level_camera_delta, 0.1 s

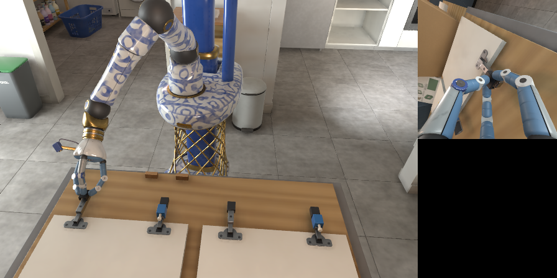R -356 680 615, -7 61 -79, 5 79 61, 12, tips 0 -4 144, 18 9 146, -16 8 146. Base. Camera 1549, 0 62 78, 100 0 0

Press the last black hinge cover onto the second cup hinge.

R500506500499500500488t500501499i486498494m514498494 B500500500
